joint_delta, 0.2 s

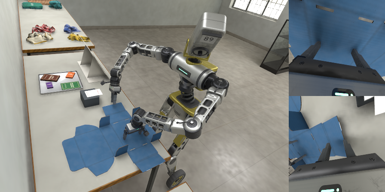R joints 67 71 -91 105 -93 50 -137, 422 -280 60, 19 32 -93, -16 -92 -36, 41. L joints 67 21 -93 84 -104 67 -29, 441 21 16, -1 -20 -98, 100 -6 0, 100. Torso joints 427. Base. Camera 922 635 892, -53 -62 -58, -82 56 14

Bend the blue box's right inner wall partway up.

R500494501489506502493500 L485493495479496482487501 T499 B500500500
